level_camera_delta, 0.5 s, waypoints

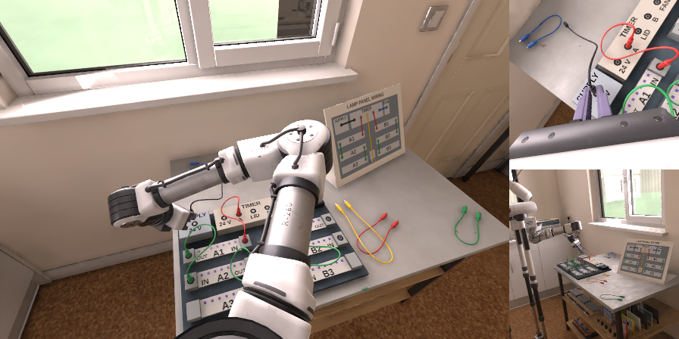R -187 551 388, 28 82 50, 87 0 -49, 11. Base. Camera 656, 0 69 72, 100 0 0

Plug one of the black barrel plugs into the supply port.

R499506498500500500489 B500500500
